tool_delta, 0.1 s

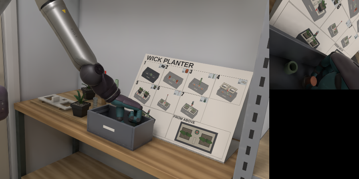R 17 375 838, 18 96 -19, 90 -9 42, 8, tips 16 30 124, 15 61 125, 7 45 63, -10 43 56, -22 41 51. Base. Camera 410, 2 26 96, 100 -7 0

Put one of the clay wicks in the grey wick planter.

R501500503500500500492t502514496i502486495m500500500r500500500l500500500 B500500500
